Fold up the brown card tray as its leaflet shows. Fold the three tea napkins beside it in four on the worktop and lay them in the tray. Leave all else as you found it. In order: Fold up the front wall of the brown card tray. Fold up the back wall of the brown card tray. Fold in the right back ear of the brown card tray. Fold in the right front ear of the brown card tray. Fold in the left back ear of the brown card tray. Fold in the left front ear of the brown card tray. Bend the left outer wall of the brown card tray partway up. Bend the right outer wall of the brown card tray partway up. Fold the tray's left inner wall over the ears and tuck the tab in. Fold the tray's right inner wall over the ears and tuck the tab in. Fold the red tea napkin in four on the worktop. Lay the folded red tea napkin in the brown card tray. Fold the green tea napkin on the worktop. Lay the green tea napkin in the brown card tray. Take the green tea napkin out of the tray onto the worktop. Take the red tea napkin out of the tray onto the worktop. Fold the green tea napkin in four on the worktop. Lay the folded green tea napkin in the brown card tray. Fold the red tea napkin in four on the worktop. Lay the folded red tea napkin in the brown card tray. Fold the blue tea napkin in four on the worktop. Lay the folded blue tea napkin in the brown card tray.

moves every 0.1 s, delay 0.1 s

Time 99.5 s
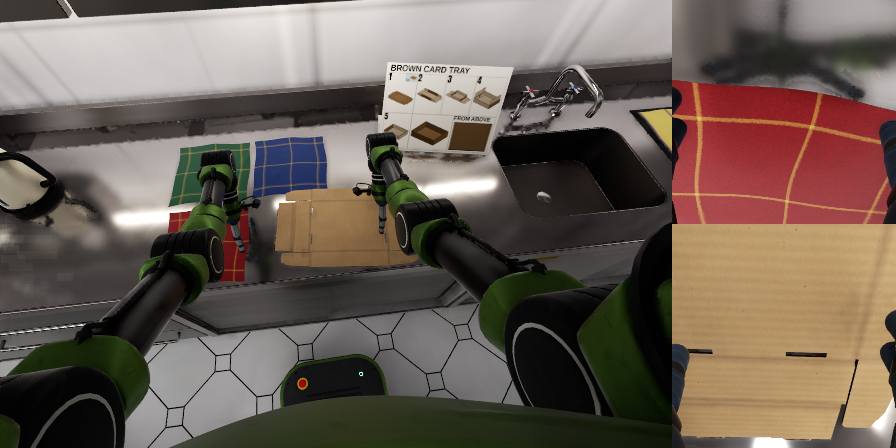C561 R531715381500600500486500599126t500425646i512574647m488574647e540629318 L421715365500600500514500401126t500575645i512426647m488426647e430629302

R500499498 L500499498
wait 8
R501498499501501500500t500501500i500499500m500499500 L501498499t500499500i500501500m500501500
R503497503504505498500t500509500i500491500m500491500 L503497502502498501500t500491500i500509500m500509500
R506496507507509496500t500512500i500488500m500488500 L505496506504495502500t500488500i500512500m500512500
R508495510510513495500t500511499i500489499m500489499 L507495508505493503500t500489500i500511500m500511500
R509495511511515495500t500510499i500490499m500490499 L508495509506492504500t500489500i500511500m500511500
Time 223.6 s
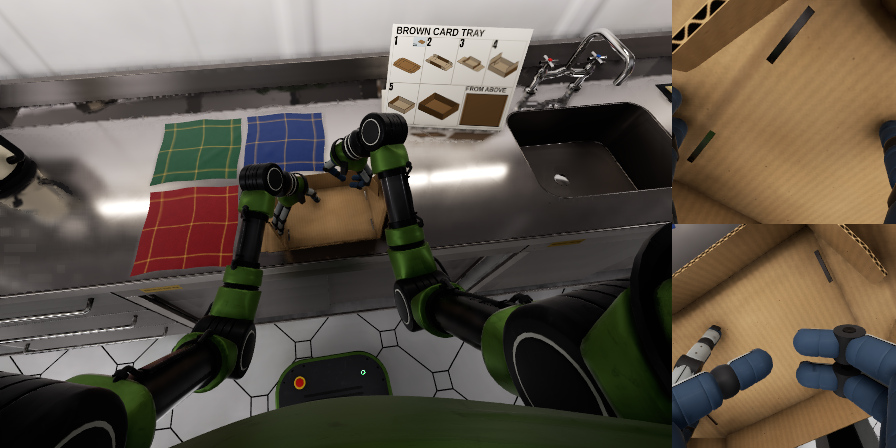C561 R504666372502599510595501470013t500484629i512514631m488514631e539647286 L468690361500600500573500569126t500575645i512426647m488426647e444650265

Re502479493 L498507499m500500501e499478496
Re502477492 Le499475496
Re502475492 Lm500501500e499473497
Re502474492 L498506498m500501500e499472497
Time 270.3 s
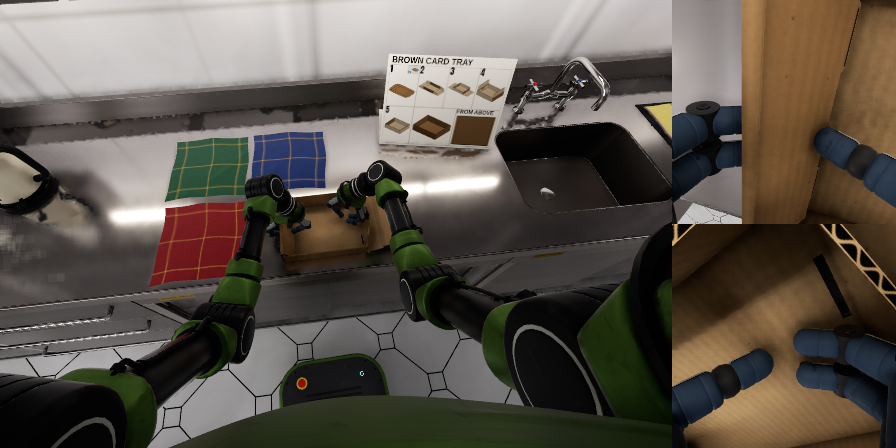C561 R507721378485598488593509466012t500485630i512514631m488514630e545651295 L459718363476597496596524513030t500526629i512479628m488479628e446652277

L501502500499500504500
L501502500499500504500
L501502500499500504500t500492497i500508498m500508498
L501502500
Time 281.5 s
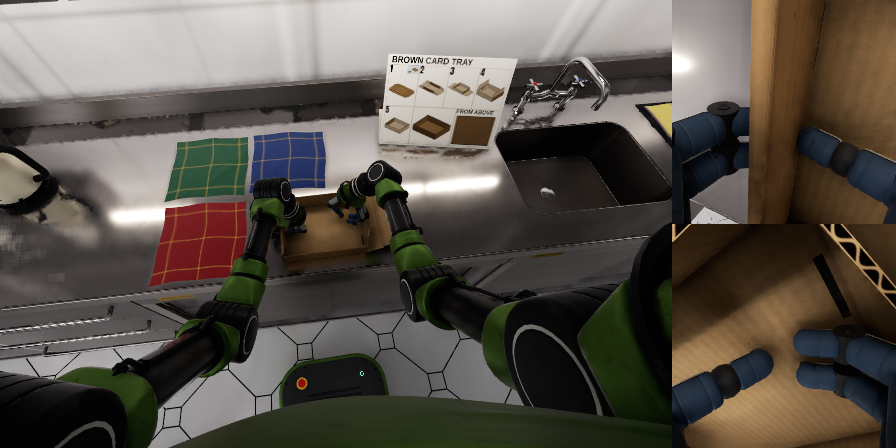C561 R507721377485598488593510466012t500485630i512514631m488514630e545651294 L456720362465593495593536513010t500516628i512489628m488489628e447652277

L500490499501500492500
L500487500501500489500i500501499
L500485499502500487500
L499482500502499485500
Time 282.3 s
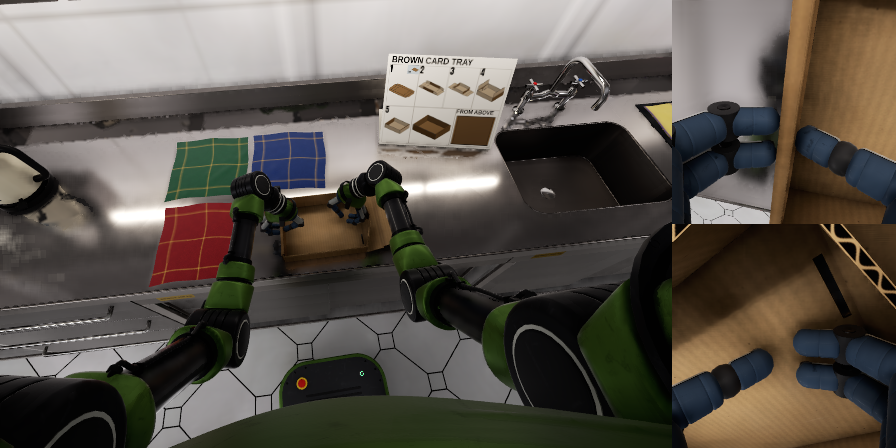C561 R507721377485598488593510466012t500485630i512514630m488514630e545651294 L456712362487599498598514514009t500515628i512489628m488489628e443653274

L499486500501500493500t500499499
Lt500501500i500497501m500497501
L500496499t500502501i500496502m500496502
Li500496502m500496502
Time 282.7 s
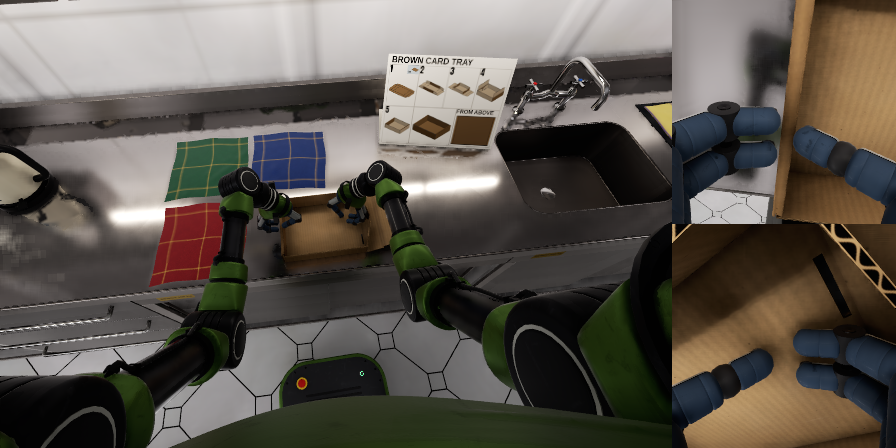C561 R507721377485598488593510466012t500485630i512514631m488514630e545651294 L456708362496600499599504514009t500515628i512489628m488489628e442654273

Li500497501
Lm500498501
Lt500497501i500503501m500503501
L501500500t500496500i500504500m500504500
L502500500500500499500t500495500i500505500m500505500
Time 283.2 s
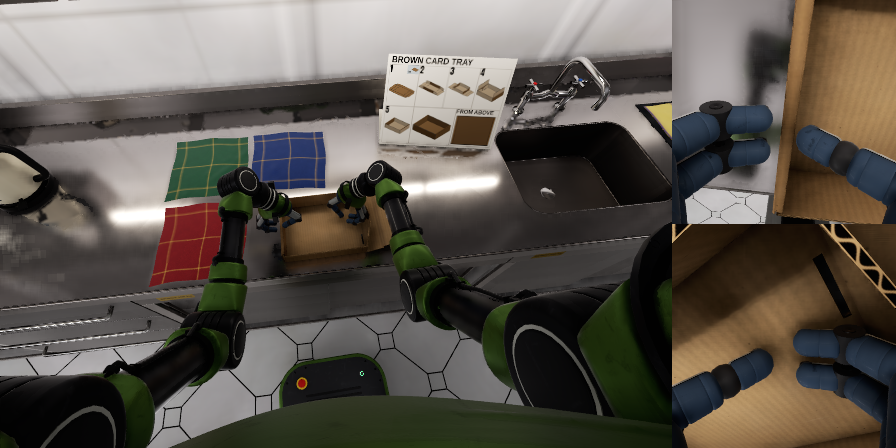C561 R507721377485598488593510466012t500485630i512514631m488514630e545651294 L456707362496600499599504514013t500516629i512485630m488485631e442654273

L503500500t500495500i500505500m500505500
L502500500t500495500i500505500m500505500
Lt500495500i500505500m500505500
L500501500t500499500i500501500m500501500
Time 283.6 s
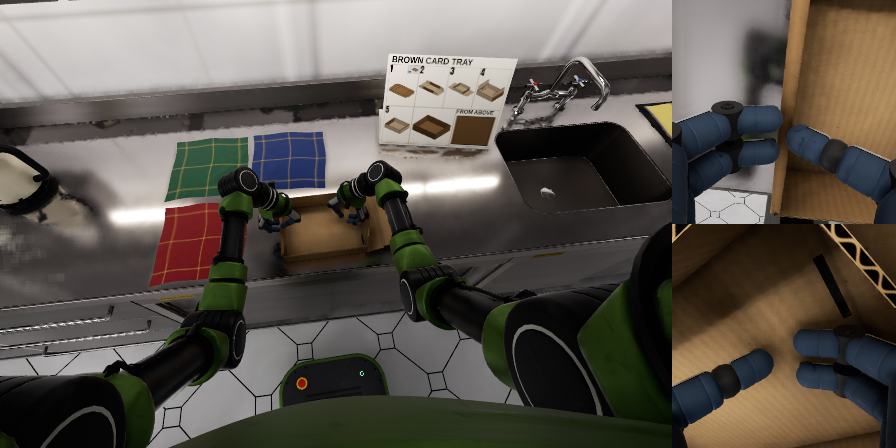C561 R507721377485598488593510466012t500485630i512514631m488514630e545651294 L457707362497600499599503514001t500510629i512491631m488491631e442654273

L500502500t500496498i500503499m500503499
Lt500492494i500506496m500506496
L500503500t500488491i500510494m500510494
Lt500490493i500509495m500509495
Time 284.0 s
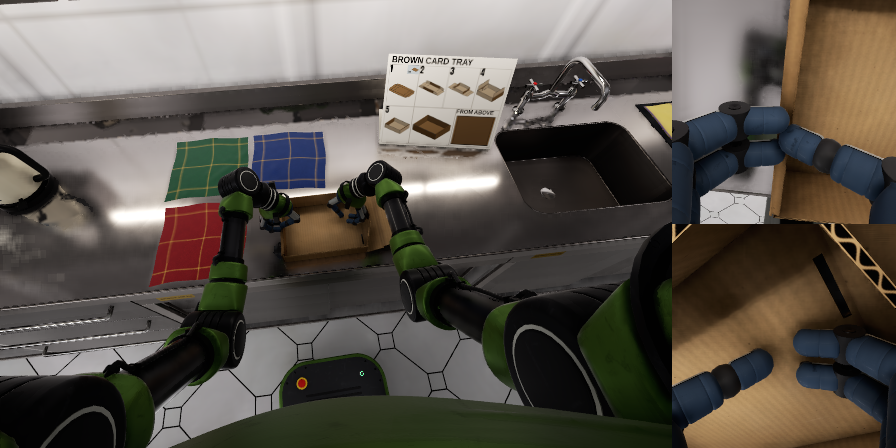C561 R507721377485598488593510466012t500485630i512514630m488514630e545651294 L457708362497600499599503514000t500505627i512495630m488495630e442654274

L500503499t500495497i500505498m500505498
Ri500507506 L500503499t500499501i500501500m500501500
L500503499t500503502i500498501m500498501
L500503499i500499501m500499501
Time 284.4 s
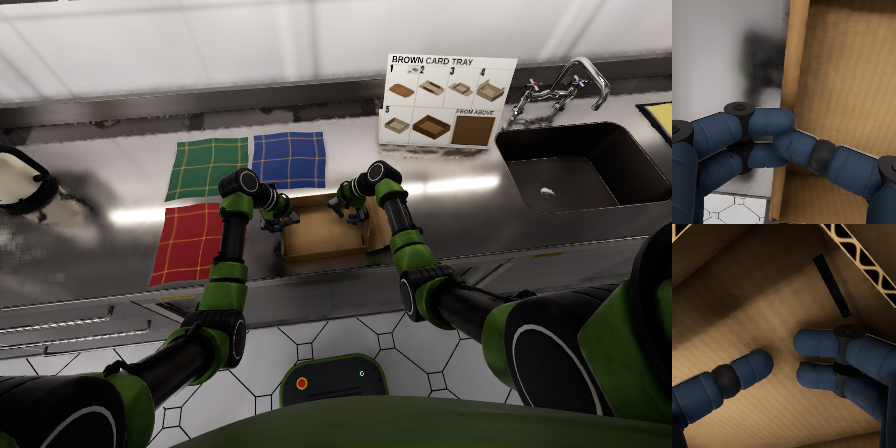C561 R507721377485598488593510466012t500485630i512514631m488514630e545651294 L457709362497600499599503514000t500503627i512497629m488497629e442654274

L500504499t500497498i500503499m500503499
L501505499t500491495i500508496m500508496
L501505499t500489493i500510495m500510495
R500506497 L501505499
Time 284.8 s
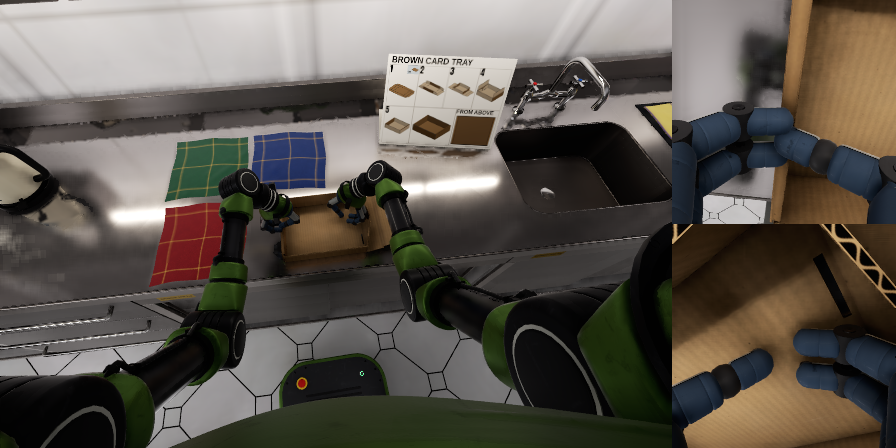C561 R507721378485598488593510466012t500485630i512514631m488514630e545651295 L457709362497600500599503514000t500502626i512497629m488497629e442654274

Ri500506505 L501506499t500493496i500507497m500507497
Lt500494497
R500505497 L502507499
L502508499t500494496i500506498m500506498
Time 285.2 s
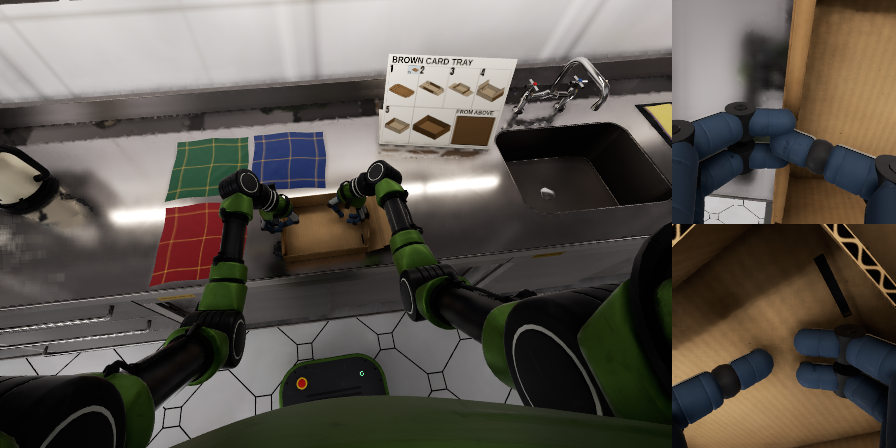C561 R507721378486598488593510466013t500485630i512514631m488514630e545651295 L457710363497600500599503514000t500501626i512498628m488498628e442654274

L502509499
R500506497 L502510499t500493496
L501500500t500492495i500508497m500508497
hold
Ri500505504
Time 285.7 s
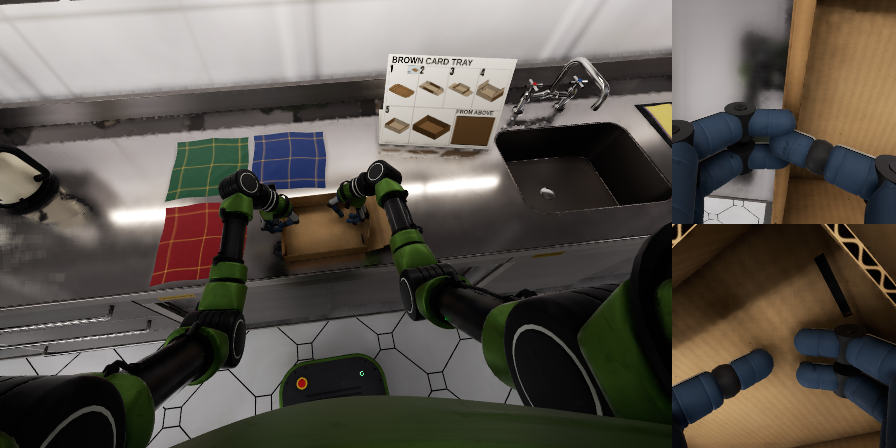C561 R507721378485598488594510466013t500485630i512515631m488514630e545651296 L457710363497600500599503514000t500501625i512498627m488498627e442654274

Lt500495497i500506498m500506498
Lt500496498i500505498m500505498
hold
Lt500496498i500504498m500504498
Lt500498499i500502499m500502499
Lt500501500i500501500m500501500
Lt500503501i500499501m500499501
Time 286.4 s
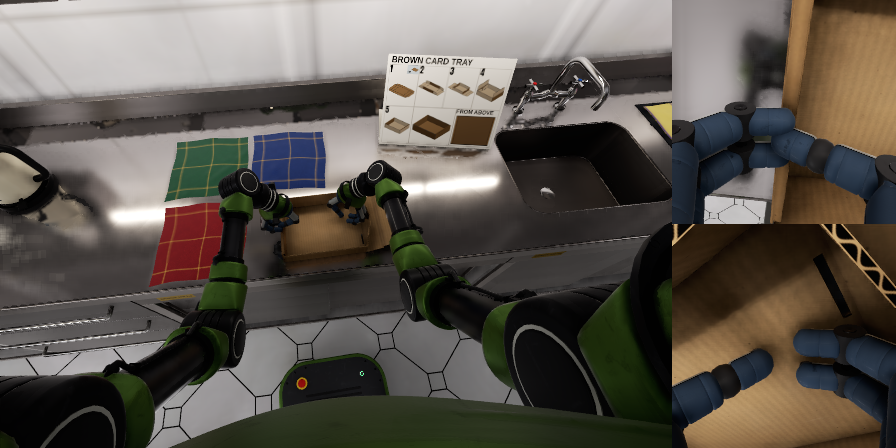C561 R507721378486598488593509466012t500485630i512514631m488514630e545651295 L457709363497600500599503514000t500502627i512497629m488497629e442654274

R500505497 L501502499t500501500i500501500m500501500
R499498497499499501500 L501499498t500503501i500498501m500498501
R498489496500497500500 L502496498500499499500t500510503i500491502m500491502
R497479496501496500500 L501494497t500515503i500486502m500486502
R497472496502495500500 L501494497t500515503i500487501m500487501
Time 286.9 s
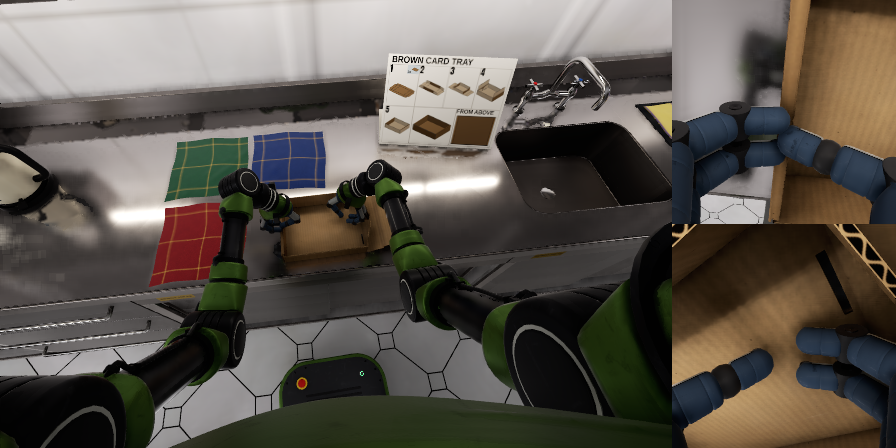C561 R506720377486598487594509467014t500485630i512517634m488514630e545651294 L457709362497600499599503514000t500507627i512492630m488492630e442654273

R499467495502493500500i500497498 Lt500510501
R500467494503492500500i500496496 Lt500504500
R504467495504490501500i500496496 Lt500501500
R509467495505488502500
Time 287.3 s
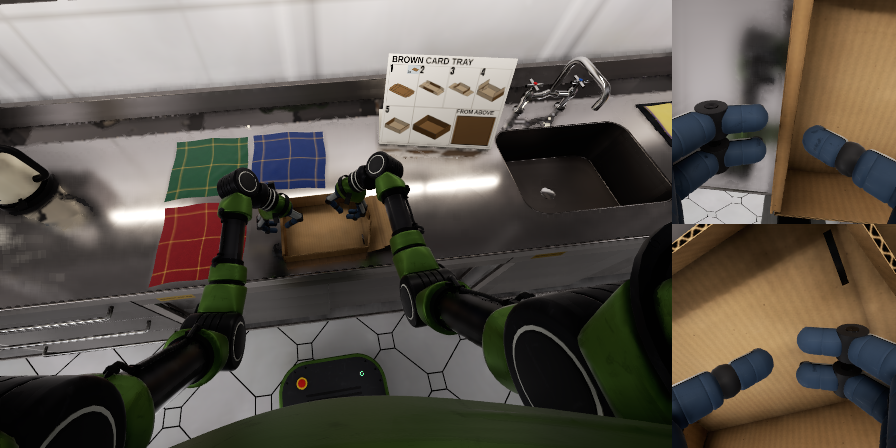C561 R506712376487598489596510473014t500485630i512516633m488514630e545652292 L457707361498600499599502515021t500520629i512482631m488482631e442654272

R516468495505486505500 L500503500
R523469494506485507500i500499500 L500505500
R529473494506485509500 L500507499
R533477494506486510500 L500509499
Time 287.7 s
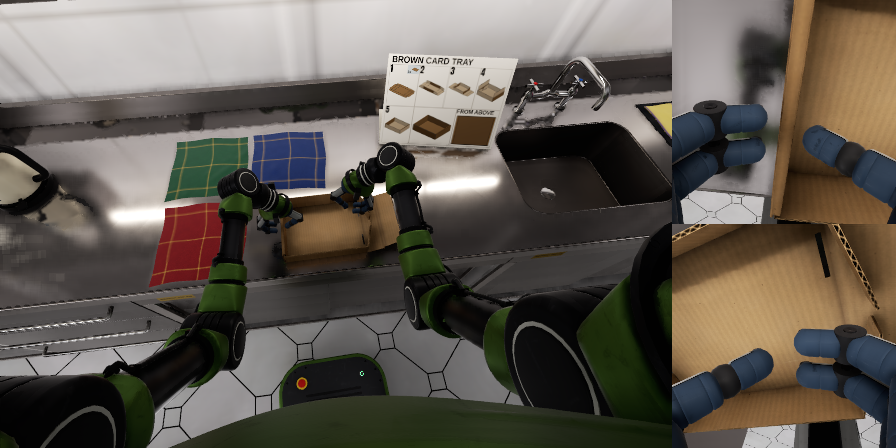C561 R511700374483598493598516489013t500485630i512514631m488514630e547653290 L457708361498600499599502515021t500520630i512482631m488482631e442654272

R539481494505488511500 L500510498
R545484495505490511500 L500511499
R547489496503491511500 L500510499
R546493497502492511500 L500510499
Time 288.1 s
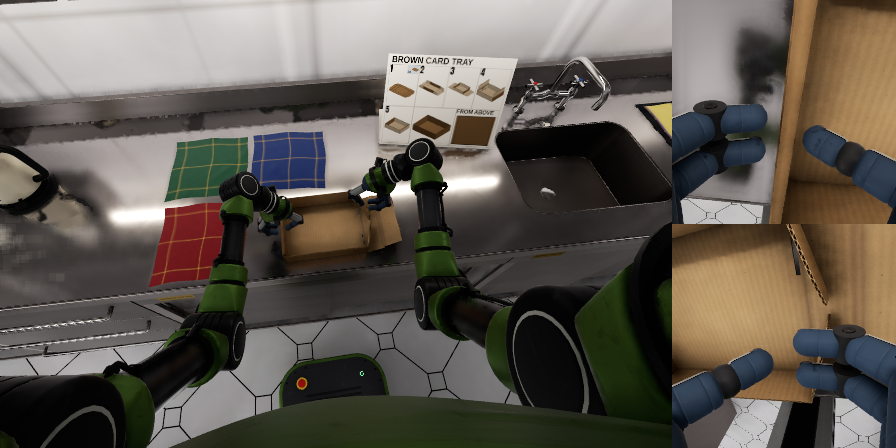C561 R522694373472596496596528503012t500485630i512514631m488514630e551653289 L457712361498600499599502515021t500520630i512482631m488482631e442654272

R541498499501493510500 L500508499
R537502499500494510500 L500507499
R532506500499495509500
R529507501499496508500
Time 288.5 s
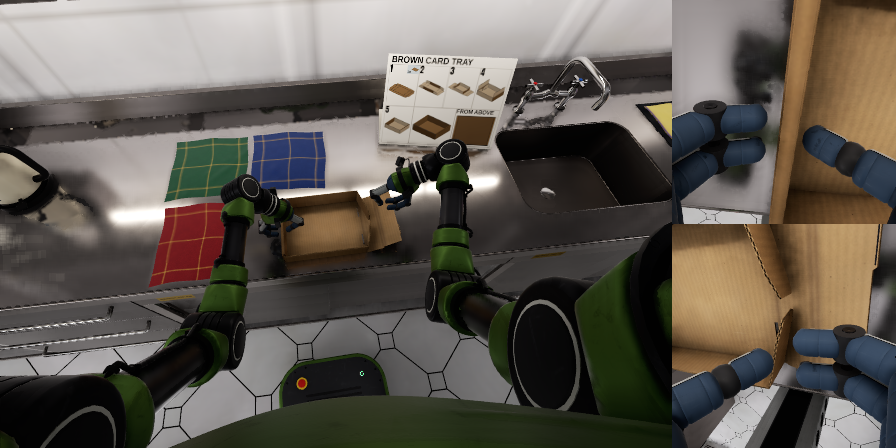C562 R536690367462592495592538510012t500485630i512514631m488514630e557649285 L458711356498600499599502514021t500520630i512482631m488482631e442650267

R521507500
R512504500499499503500
hold
hold
